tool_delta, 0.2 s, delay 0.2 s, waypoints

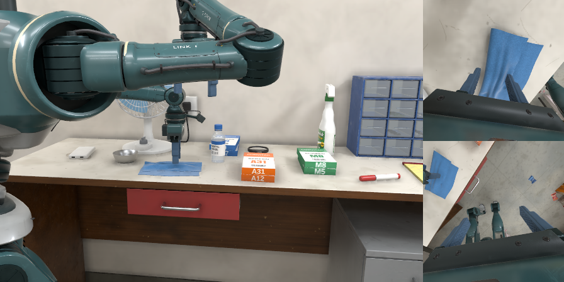R -42 75 906, 0 100 0, 72 0 -69, 110. L -117 328 1205, 0 100 -1, -1 -1 -100, 56. Base. Camera 469, 0 22 98, 100 -1 0

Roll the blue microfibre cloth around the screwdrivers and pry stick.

R500500500 L500500519500500500500 B500500500
